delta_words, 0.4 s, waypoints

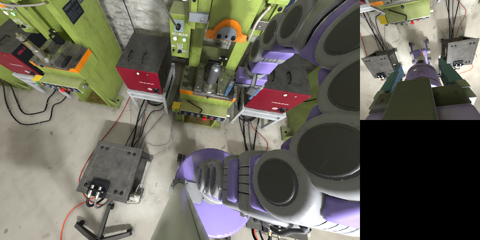R 254 473 324, 0 100 0, 99 0 -17, 94. Base. Head 10 67. Camera 888, 0 92 39, 100 0 0

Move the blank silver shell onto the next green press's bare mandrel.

R right 4 down 77 away 84 tipaway 23 ccw 7 tipleft 1
